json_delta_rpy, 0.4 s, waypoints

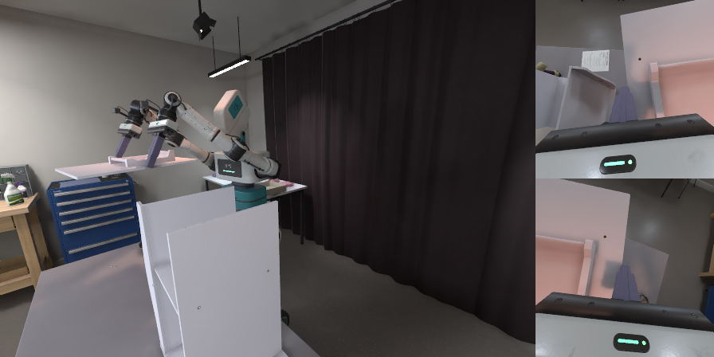R 650 -163 592, 49 -4 -87, 0 -100 5, 0. L 642 149 592, 49 7 -87, 5 -100 -5, 0. Base. Camera 989 985 703, -75 -62 -22, -63 78 -3

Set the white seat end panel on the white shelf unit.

{"right": {"position": {"x": -3.9, "y": 24.2, "z": 3.8}, "rotation": {"roll": 2.9, "pitch": -0.3, "yaw": 2.7}}, "left": {"position": {"x": -2.0, "y": -22.2, "z": 5.0}, "rotation": {"roll": -2.7, "pitch": -0.9, "yaw": -2.6}}, "base": {"forward": -6.7, "left": 0.0, "turn_left": 0.7}}
